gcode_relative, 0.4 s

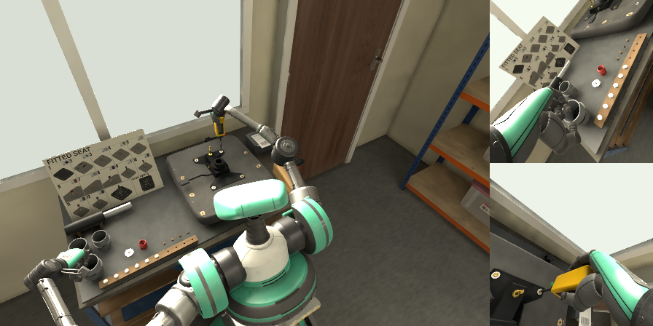R 755 -192 1011, -1 -13 -99, 98 -19 2, 36, tips 14 20 124, 21 71 125, 3 71 125, -13 71 122, -28 86 110. L 389 521 906, 0 1 -100, -87 49 0, 10, tips 17 -29 106, 18 -65 107, 6 -43 74, -10 -40 66, -21 -39 59. Base. Camera -294 310 1914, 60 -38 -71, -52 -86 2

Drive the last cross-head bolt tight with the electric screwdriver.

T1 G91 G1 X0.0 Y0.0 Z0.0 A0.0 B0.1 C-0.2 S20.1
T2 G91 G1 X0.0 Y0.0 Z0.0 A0.0 B0.0 C0.0 S10.2
